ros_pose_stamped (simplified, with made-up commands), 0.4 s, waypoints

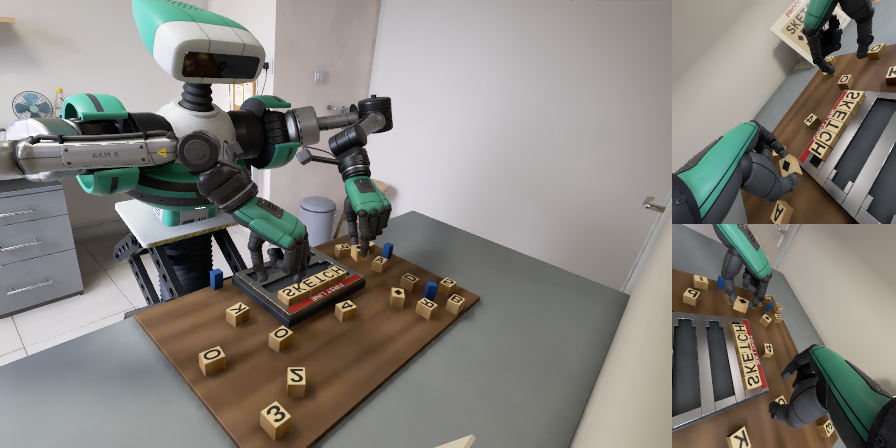R 520 -98 108, 2 3 -100, 71 70 3, 23, tips 15 21 125, 15 74 126, 7 44 74, -10 40 65, -22 40 59. L 508 109 90, 13 -2 -99, -90 41 -13, 14, tips 15 -26 124, 15 -66 125, 6 -45 63, -10 -43 56, -22 -42 51. Base. Camera 910 -423 429, -60 68 -41, 71 69 10
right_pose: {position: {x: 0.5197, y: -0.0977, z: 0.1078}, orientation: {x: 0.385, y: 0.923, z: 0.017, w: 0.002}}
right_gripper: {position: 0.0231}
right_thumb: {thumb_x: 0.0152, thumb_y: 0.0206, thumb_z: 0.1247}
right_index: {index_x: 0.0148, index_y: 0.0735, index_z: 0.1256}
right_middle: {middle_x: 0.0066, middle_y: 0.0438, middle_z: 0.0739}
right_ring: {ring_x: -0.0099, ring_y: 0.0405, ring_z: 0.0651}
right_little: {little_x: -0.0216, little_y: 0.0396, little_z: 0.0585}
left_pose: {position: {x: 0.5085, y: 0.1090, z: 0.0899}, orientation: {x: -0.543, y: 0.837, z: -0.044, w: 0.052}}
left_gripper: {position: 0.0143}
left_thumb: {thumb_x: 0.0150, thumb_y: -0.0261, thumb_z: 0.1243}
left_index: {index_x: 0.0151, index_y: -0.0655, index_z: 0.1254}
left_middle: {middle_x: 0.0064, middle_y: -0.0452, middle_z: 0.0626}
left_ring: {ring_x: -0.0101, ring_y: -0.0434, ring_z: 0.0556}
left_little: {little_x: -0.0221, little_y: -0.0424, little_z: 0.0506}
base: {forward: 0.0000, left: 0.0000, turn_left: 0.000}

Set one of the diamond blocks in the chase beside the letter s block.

right_pose: {position: {x: 0.5326, y: -0.1993, z: 0.0756}, orientation: {x: 0.133, y: 0.990, z: 0.037, w: -0.001}}
right_gripper: {position: 0.0230}
right_thumb: {thumb_x: 0.0151, thumb_y: 0.0205, thumb_z: 0.1249}
right_index: {index_x: 0.0147, index_y: 0.0739, index_z: 0.1256}
right_middle: {middle_x: 0.0066, middle_y: 0.0438, middle_z: 0.0737}
right_ring: {ring_x: -0.0099, ring_y: 0.0405, ring_z: 0.0659}
right_little: {little_x: -0.0215, little_y: 0.0392, little_z: 0.0593}
left_pose: {position: {x: 0.4753, y: -0.0005, z: 0.0897}, orientation: {x: -0.651, y: 0.753, z: -0.066, w: 0.069}}
left_gripper: {position: 0.0003}
left_thumb: {thumb_x: 0.0160, thumb_y: -0.0434, thumb_z: 0.1193}
left_index: {index_x: 0.0177, index_y: -0.0485, index_z: 0.1203}
left_middle: {middle_x: 0.0064, middle_y: -0.0444, middle_z: 0.0632}
left_ring: {ring_x: -0.0102, ring_y: -0.0437, ring_z: 0.0555}
left_little: {little_x: -0.0217, little_y: -0.0424, little_z: 0.0506}
base: {forward: 0.0002, left: -0.0001, turn_left: 0.000}
